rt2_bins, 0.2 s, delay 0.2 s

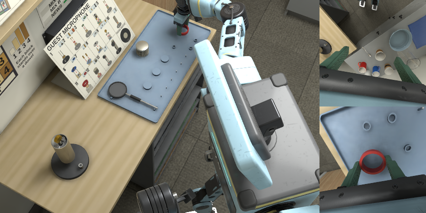R -27 -814 45, 0 0 -100, 70 72 0, 59. L 336 143 454, 0 0 -100, 0 100 0, 110. Base. Camera 388 359 1464, -12 -48 -87, -97 24 1

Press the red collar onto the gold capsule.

0 159 154 144 128 128 128 142 128 128 128 128 128 128 0 128 128 128
